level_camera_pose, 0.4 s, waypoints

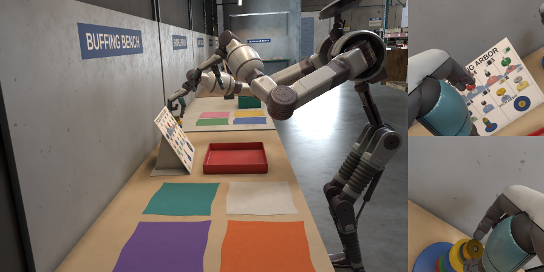R -189 405 2189, 0 100 1, -100 0 8, 20, tips 21 31 153, 23 87 155, 9 56 86. L 11 210 1861, 0 100 0, 100 0 -9, 119, tips 22 14 152, 30 -130 154, 6 -130 154. Base. Camera 586, -1 24 97, 100 5 0
R453601797500600501400500508020t500500500i500500500m500500500 L503552715500600500600500491119t500500500i500500500m500500500 B500500500

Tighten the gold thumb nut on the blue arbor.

R453601797500600501400500509007t477510499i522490500 L503553715
